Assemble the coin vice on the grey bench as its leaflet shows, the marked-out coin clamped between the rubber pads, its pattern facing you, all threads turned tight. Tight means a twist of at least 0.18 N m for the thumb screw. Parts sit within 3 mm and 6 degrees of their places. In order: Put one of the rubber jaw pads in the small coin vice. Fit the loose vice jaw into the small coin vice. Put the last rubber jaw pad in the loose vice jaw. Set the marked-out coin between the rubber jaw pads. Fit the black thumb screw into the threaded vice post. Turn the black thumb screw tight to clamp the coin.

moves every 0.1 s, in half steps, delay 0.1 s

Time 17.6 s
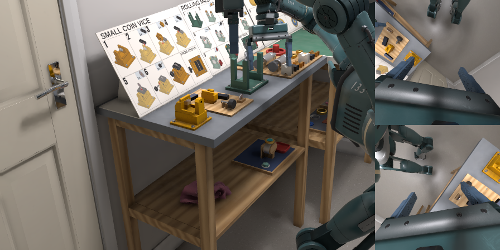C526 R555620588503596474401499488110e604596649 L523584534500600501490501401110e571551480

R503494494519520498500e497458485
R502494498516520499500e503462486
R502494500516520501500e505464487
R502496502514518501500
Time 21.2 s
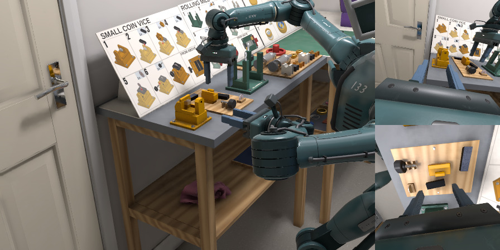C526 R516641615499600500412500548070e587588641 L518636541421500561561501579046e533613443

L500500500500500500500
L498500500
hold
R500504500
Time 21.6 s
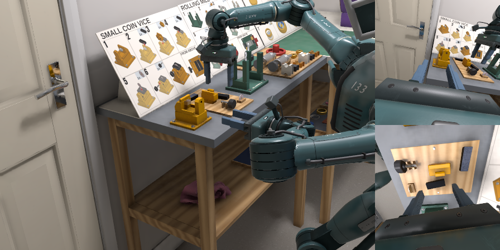C526 R516641615499600500412500548070e587588641 L518636541420500560560501580046e533613443

R502522498
R507542497502500498500
R507546497
R505540497e498528510
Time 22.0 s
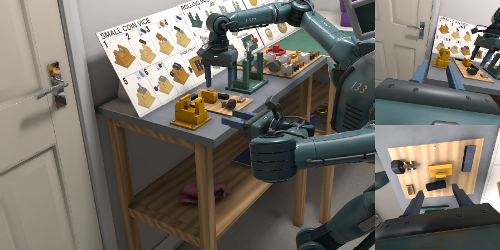C526 R517647614500600501412500547070e587591642 L518636541420500560560501580046e533613443

R502530498
R500520500
R498508500
hold
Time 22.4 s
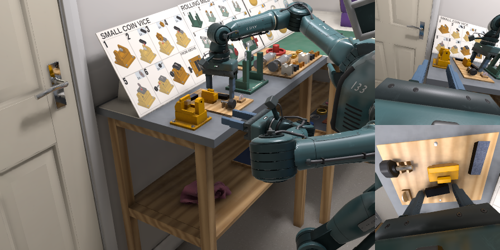C526 R517653614500600501412500547070e587594643 L518636541420500560560501580046e533613443

R500500500
hold
R500500500500500500483
R500500500
hold
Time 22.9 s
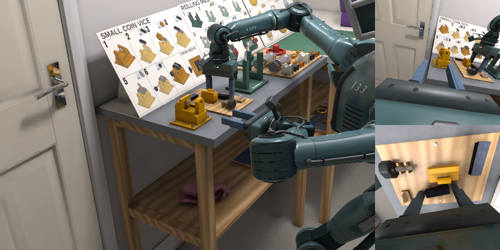C526 R517653614500600501412500547061e587594643 L518636541420500560560501580046e533613443

hold
R500496500
R500480500
R500458498500500500497
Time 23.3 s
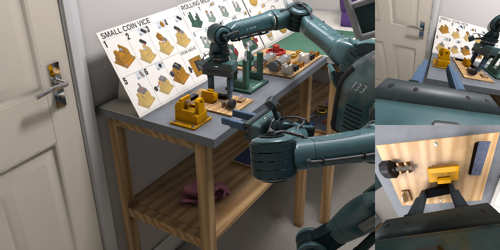C526 R517651614500600501412500548055e587594643 L518636541420500560560501580046e533613443

R495434493500494500500
R489416484500484500500
R474414466500464500500
R459426449500444500500
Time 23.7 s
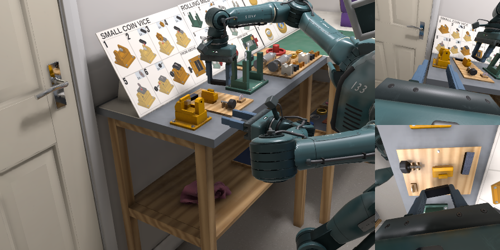C526 R514635610500600500406500535055e584588639 L518636541420500560560501580046e533613443

R447456435500428500500e441470446
R439482425500416500500e435480438
R434496418500410500500
R434502418500408500500
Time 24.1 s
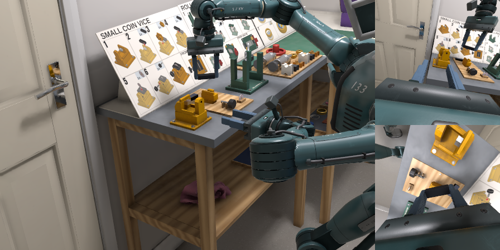C526 R502629594501600500403501476055e569584626 L518636541420500560560501580046e533613443

R438502423500412502500
R444500430500422502500
R457500447500438502500
R469502461500456502500
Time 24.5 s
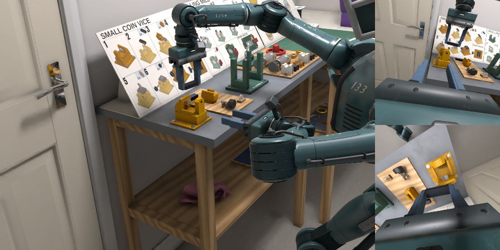C526 R490629579500600500432501427055e557586611 L518636541420500560560501580046e533613443

R483508480500476500500
R495514493
R500512500
hold
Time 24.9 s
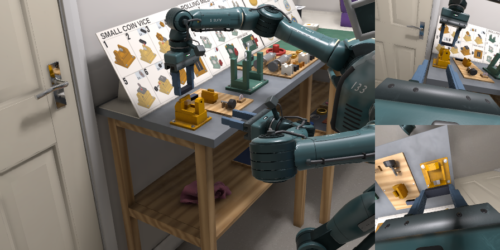C526 R488631577501600500440501420055e555587608 L518636541420500560560501580046e533613443

hold
hold
R500500502
hold
R500500500
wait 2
R498506502493500497500
R497512504487498493500
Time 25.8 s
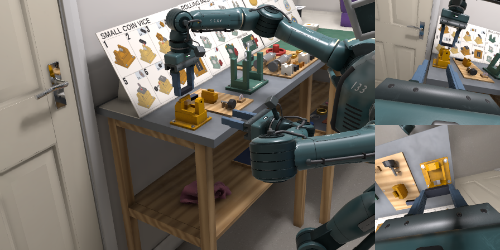C526 R488631577501600500440500420055e555588609 L518636541420500560560501580046e533613443

R499514504483498491500
R500510502483498491500
R500508500489500496500
R500506498496500499500
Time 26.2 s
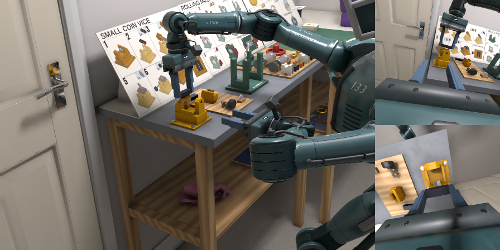C526 R487634577507599488441495420055e554592610 L518636541420500560560501580046e533613443

R501504496
R501502494
R501504496
R498504498502500502500
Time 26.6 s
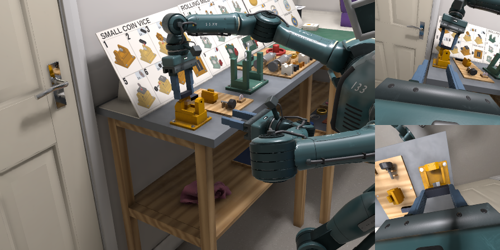C526 R488635577507599488441494420055e554592610 L518636541420500560560501580046e533613443

R498506498506500503500
R498506500507500505500
R498510500511500506500e506488501
R500512502513500505500
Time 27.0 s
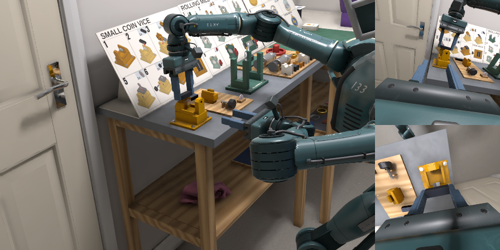C526 R487635577504600491441495420055e554590610 L518636541420500560560501580046e533613443

R500514502513500505500
R500512502511502504500
R500506502507500503500
hold
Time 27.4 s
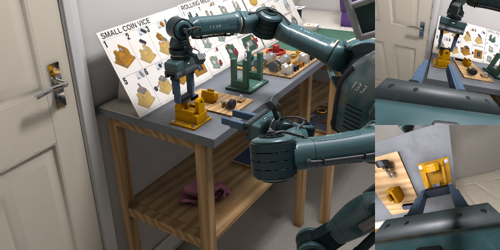C526 R487637577500600501440501420056e555589610 L518636541420500560560501580046e533613443

R500506502500500500500
hold
R500500500
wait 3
R500500500500500500512
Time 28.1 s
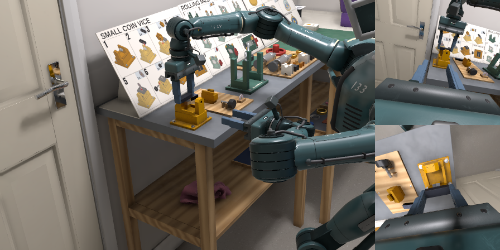C526 R487637577500600501441501420056e555589610 L518636541420500560560501580046e533613443

hold
hold
hold
hold
R500488500
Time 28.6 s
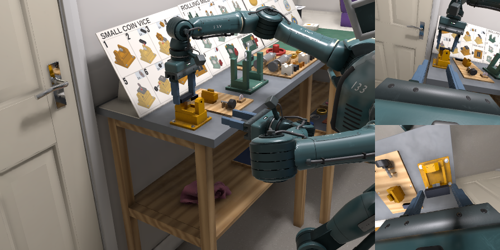C526 R487637577500600501441501420068e555589610 L518636541420500560560501580046e533613443

R500474502
R505466507500510500500
R509468514500520500500
R517478526500540500500
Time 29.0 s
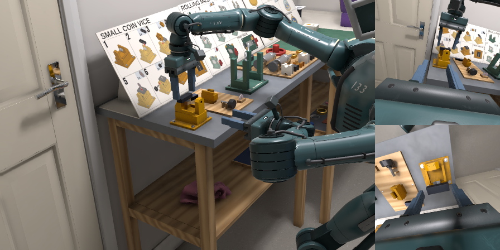C526 R488632578500600501437501423068e556586610 L518636541420500560560501580046e533613443

R527492540500560500500
R535498552500578500500
R540500559500588500500e545488554
R543498563500594500500e549486552
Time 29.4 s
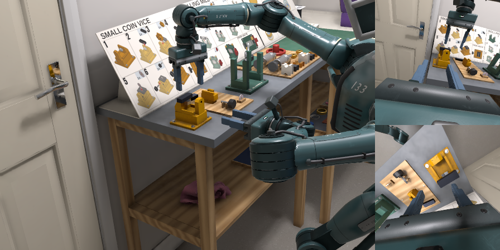C526 R494630587500600501408501461068e563584619 L518636541420500560560501580046e533613443

R542498565500598500500e551492551
R539500561500594500500e547496544
R536502554500584500500e543498539
R530514543500568500500e536504534
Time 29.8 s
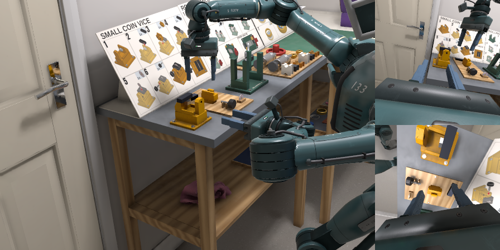C526 R503630600500600501404500529068e574583629 L518636541420500560560501580046e533613443

R522530533500550500500e525510527
R512540521500530500500
R504540509500512500500
R500528502
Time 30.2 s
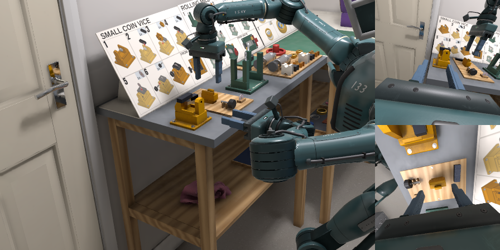C526 R507636607500600501419499558068e578586634 L518636541420500560560501580046e533613443

hold
hold
hold
hold
hold
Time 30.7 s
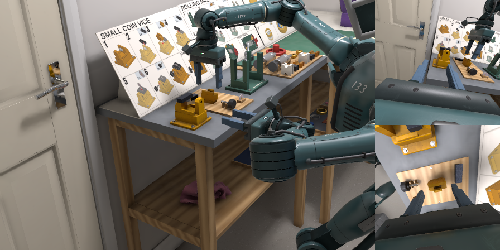C526 R507638607500600501419499558068e577586634 L518636541420500560560501580046e533613443

hold
R502522500500500500497
R502542500
R502546502498502500500
R502538502
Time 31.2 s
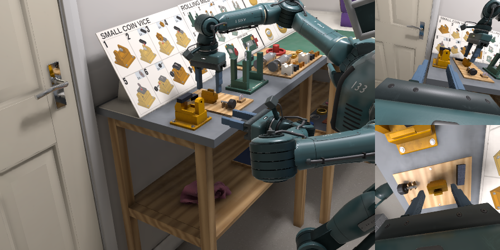C526 R508645607500600501419500559065e577589635 L518636541420500560560501580046e533613443

R500526500
R500518500
R500510500
hold
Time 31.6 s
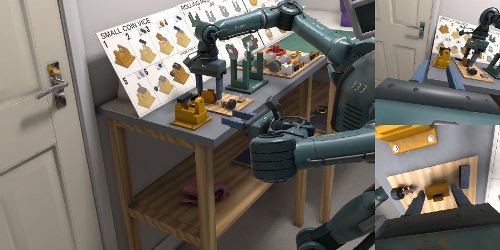C526 R508650607500600500419500559065e577591636 L518636541420500560560501580046e533613443

hold
hold
R500500500500500500476
hold
hold
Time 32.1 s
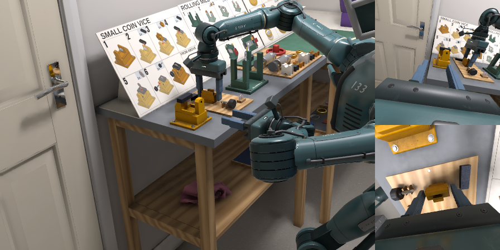C526 R508650607500600500419500559055e577591636 L518636541420500560560501580046e533613443

hold
hold
hold
R500486500
R500464500
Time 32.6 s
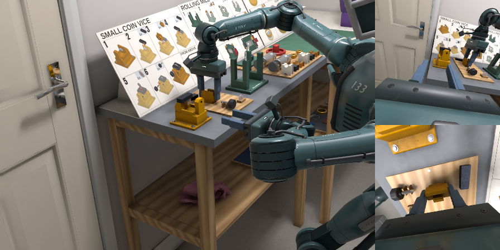C526 R508649607500600500419500559052e577590636 L518636541420500560560501580046e533613443

R499434496500504500500e503470486
R498410491500510500500
R492406478502526500500
R487420461500546500500
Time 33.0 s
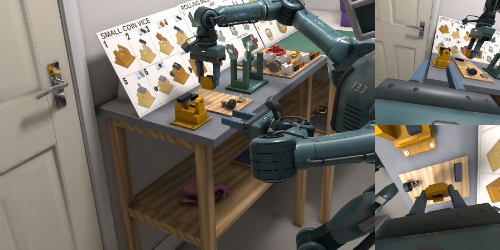C526 R507632605500600501425500567052e577583632 L518636541420500560560501580046e533613443

R480448445500568498500
R474476434500586498500
R472496425500596500500e468472445
R470502423500602500500e469472441
